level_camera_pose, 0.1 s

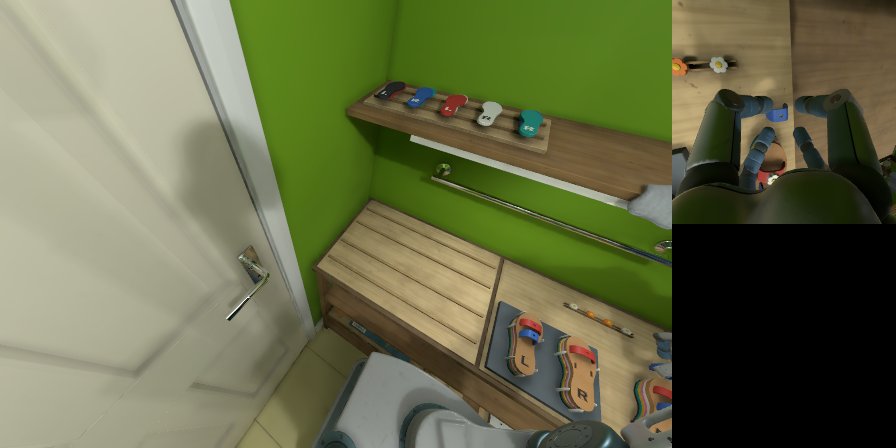R 871 668 80, 36 93 -8, 12 -13 -98, 45, tips 0 -32 157, 32 0 157, 0 32 158, -32 0 157. Base. Camera 1496, 0 77 64, 100 0 0
R718667270536593492512487402045t500500500i500500500m500500500r500500500 B500500500

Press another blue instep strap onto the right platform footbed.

R718671270537593492512487402045m500500499
